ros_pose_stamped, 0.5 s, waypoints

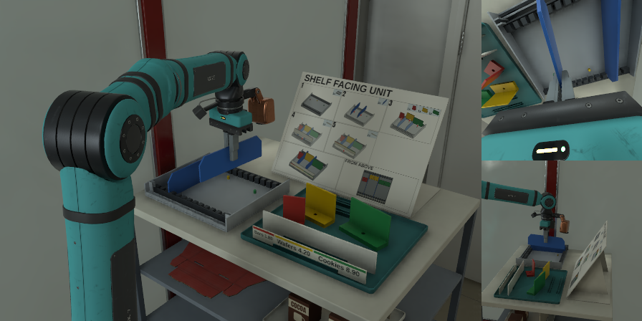R 620 289 121, 0 -1 -100, 0 100 -1, 3. Camera -187 -601 658, 62 66 -42, 72 -69 -2
pose: {position: {x: 0.6196, y: 0.2892, z: 0.1208}, orientation: {x: 0.000, y: 1.000, z: -0.004, w: 0.001}}
gripper: {position: 0.0033}

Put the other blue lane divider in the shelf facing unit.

pose: {position: {x: 0.6083, y: 0.3092, z: 0.0890}, orientation: {x: -0.051, y: 0.999, z: 0.000, w: 0.002}}
gripper: {position: 0.0003}
